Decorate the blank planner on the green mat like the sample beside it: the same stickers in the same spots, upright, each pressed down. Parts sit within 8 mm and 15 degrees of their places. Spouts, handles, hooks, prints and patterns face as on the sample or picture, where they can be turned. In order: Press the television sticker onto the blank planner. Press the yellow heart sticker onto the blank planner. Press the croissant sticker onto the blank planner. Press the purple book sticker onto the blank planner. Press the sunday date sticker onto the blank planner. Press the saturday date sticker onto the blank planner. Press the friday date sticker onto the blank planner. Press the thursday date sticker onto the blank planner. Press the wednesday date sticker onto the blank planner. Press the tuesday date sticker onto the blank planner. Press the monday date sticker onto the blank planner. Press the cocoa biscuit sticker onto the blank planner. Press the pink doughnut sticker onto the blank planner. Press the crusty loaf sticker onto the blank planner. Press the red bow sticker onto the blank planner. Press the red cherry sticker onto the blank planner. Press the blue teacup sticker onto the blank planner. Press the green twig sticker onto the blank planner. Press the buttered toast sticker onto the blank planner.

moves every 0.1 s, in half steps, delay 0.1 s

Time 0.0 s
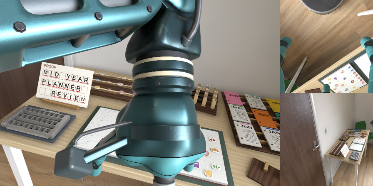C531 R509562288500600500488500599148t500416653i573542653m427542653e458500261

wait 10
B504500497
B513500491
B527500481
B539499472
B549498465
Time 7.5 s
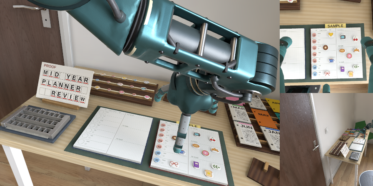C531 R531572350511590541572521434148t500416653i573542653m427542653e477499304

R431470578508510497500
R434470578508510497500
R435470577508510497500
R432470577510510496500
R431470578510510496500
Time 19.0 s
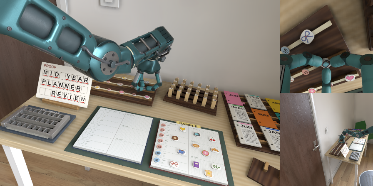C531 R512597419494600501529503404018t500482636i515509635m485509636e480539350

hold
hold
R499494499499500493500
R497486497497502489500
R494476480497506492500
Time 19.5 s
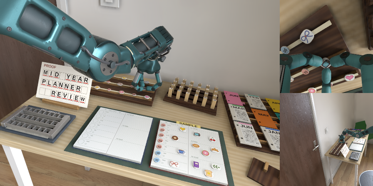C531 R512596419498600500529501404018t500482636i515508636m485509636e478541349

R490472456500510497500t500503498i497498498m503498498
R486478432500518500500m504498498
R481488414500522500500i496498497
R480502404500524500500t500504498i495497497m505497497
R480512401499526501500
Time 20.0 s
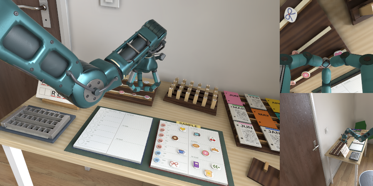C531 R508591403500600501515501401018t500482636i515508636m485509636e470557334

R480516401497526500500
R480516404497524500500
R481514414499522501500
R484510428499518501500
R488508452499512501500
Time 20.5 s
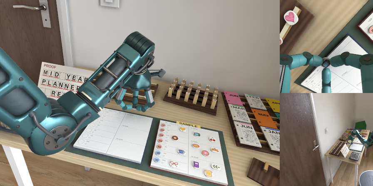C531 R503595377500600500492500400018t500482636i515508636m485509636e458567317

R493506473499508499500t500503498i496498497m504498497
R497502489499504499500i496498498m504498498
R500500497
hold
hold
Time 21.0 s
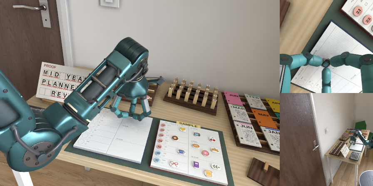C531 R501596372500600500487500401018t500482636i515508636m485509636e456568314

R500512500500496500500
R500524500500494500500
R501524499
R503516500500498500500
R501508501
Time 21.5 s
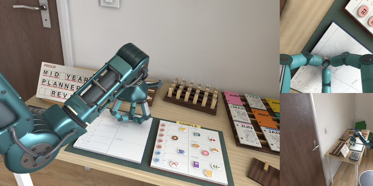C531 R502600372500600500490500400018t500482636i515508636m485509636e455569313

R500504500t500502499i497499498m503499498
Rt500501500i499500500m501499500
Rt500499500i501500500m499500500
Rt500498500i501501500m499501500
Rt500497500i502501500m498501500
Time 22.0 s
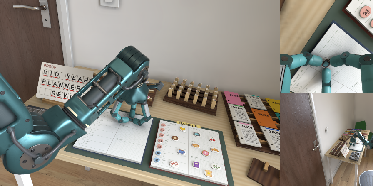C531 R502601372500600500490500400019t500482636i515509636m485509636e455569313

Rt500497500i503502500m497502500
Rt500497500
hold
Rt500498501
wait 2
R499494501t500506501i496498501m504498501
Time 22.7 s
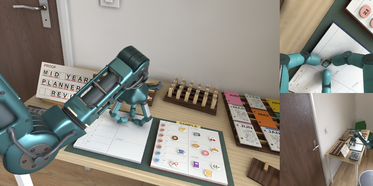C531 R502601372500600500490500400026t500478636i518510636m482510636e455569313

R499488501t500511501i492495501m509495501
R501490501t500505497i494496496m506496496
R501494501t500510493i487492490m513492490
R500498500t500503500i497499500m502499500
Rt500501501i499499501m502499501
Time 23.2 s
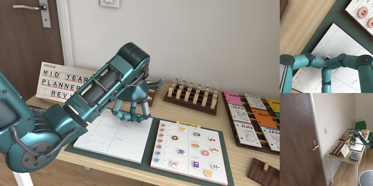C531 R502599372500600500490500400002t500490634i508505633m492504633e456568313

Rt500504498i493496496m506496497
R500502500t500499501i500500501m499500501
R500504500t500503499i495497498m504498498
R500508500t500498503i503501503m497502504
R500510500t500499502
R500508500
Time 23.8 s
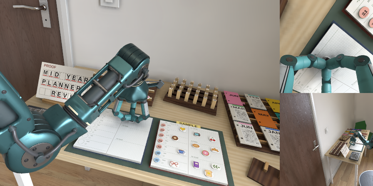C531 R502600372500600500490500400002t500490635i508505635m492504635e456569313

R500504500
hold
Rt500499501
Rm498501501
Ri502501501
R500502500i502501502
R500496500t500499502m498501502
R500490500
R499484504500498500500t500496501i503502501m497502501
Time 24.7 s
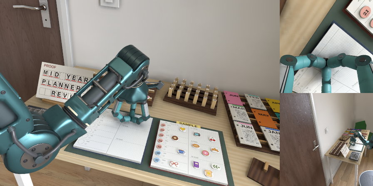C531 R502600372500600500490500400006t500489637i510506637m490506637e456569313

R496476521500496500500t500492499i507504499m493504499
R492472542500494500500t500491499i508504499m493504499
R488474567500492500500
R486480585500490500500
R486482593500488500500
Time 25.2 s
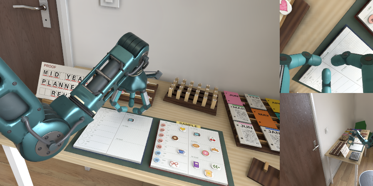C531 R500593383500600500496500400024t500479637i518510636m483510636e460565323

R483482596501488501500
R483488596501488501500
R483496596500488500500
R483500596501488499500
R483500596503488500500
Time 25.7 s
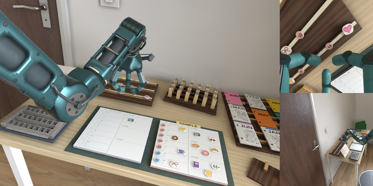C531 R495591410500600499507499400025t500479637i518511637m482510636e465554342

R483500596503488500500
R485502595501488499500
R485506584501488499500
R489508571503490500500
R495508548503494500500
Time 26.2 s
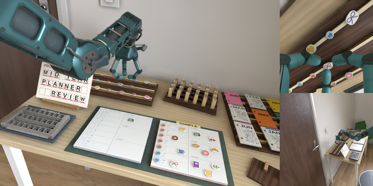C531 R491592434500600499519499402025t500479637i518511637m482510636e467537359

R496504527503496500500
R497502511
hold
hold
R501516499501500507500
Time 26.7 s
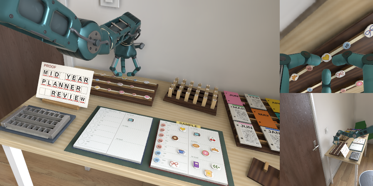C531 R490592440500600500521500402025t500479637i518511637m482510636e467533362

R501530499504500513500
R503526500
R503512500
R500504500
R499504499
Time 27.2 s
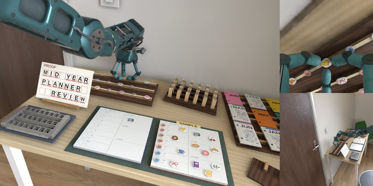C531 R490597440495600502521503402025t500479637i518510636m482510636e469532362

hold
Rt500504500i498499501m502499500
Rt500506500i497498501m504498500
Rm504498500
Rt500503500i496498501m504498500
